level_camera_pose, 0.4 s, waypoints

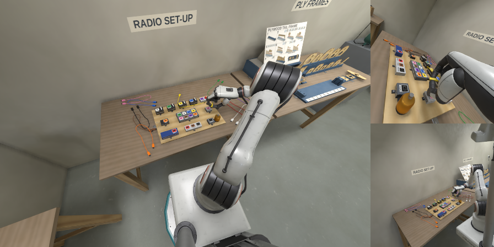R 173 625 596, -49 87 4, -85 -49 19, 0, tips 24 55 154, 27 78 156, 9 63 90, -14 61 79, -31 59 72. Base. Camera 715, 0 81 58, 100 0 0
R543656399451587504415451519000t500500500i500500500m500500500r500500500l500500500 B500500500

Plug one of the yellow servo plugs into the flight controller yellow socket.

R545659399481596478403479489000t504521488i503480488r500500499l501500501
